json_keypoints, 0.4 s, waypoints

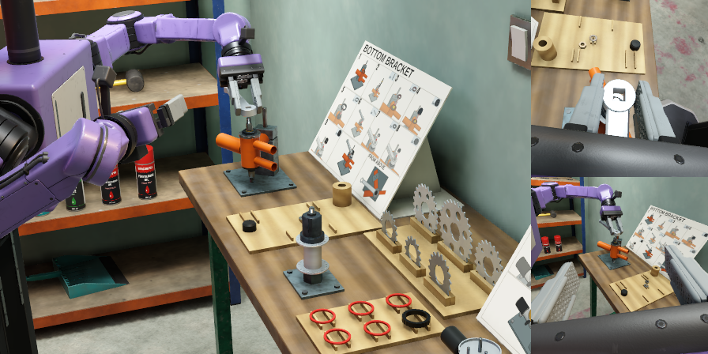R 363 -306 1215, 16 99 -7, 95 -13 29, 94. L 444 211 1055, 24 -75 -62, -95 -30 0, 34. Camera 697 -1582 1645, -11 92 -38, 99 11 -4
{"right": {"points": [344.3, -423.8, 1223.4, 308.8, -298.2, 1198.6, 417.0, -312.9, 1231.5]}, "left": {"points": [415.5, 301.2, 1128.9, 418.3, 203.0, 1054.8, 470.2, 219.4, 1055.1]}}

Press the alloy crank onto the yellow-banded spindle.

{"right": {"points": [344.0, -424.0, 1223.4, 308.7, -298.3, 1198.6, 416.8, -313.1, 1231.5]}, "left": {"points": [417.1, 303.8, 1117.9, 422.3, 206.9, 1043.9, 465.0, 219.2, 1044.2]}}
